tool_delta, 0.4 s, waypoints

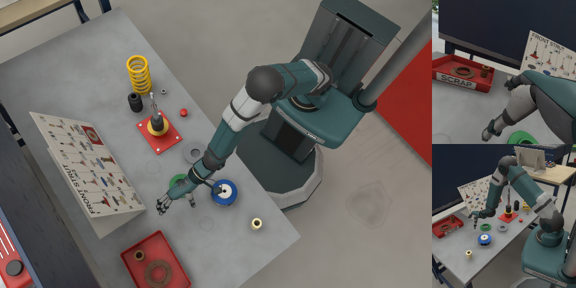R -63 1302 300, -10 90 -42, -94 -23 -25, 96, tips 15 -12 123, 21 105 124, 4 106 126. Base. Camera 1372, 5 92 39, 100 -6 0

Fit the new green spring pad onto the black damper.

R435461470488530547500t500501500i500500500m500500500 B500500500
